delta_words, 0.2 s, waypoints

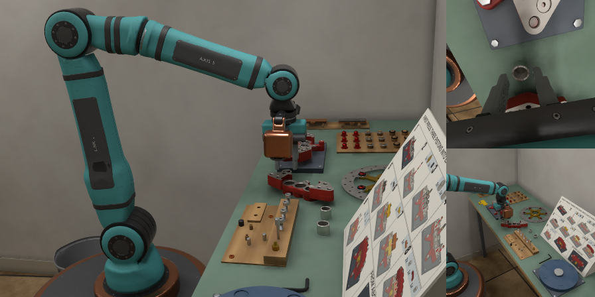R 129 462 1175, 0 100 0, 97 0 -25, 37. Camera 505, -3 32 95, 100 9 0

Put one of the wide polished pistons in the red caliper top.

R down 14 away 1
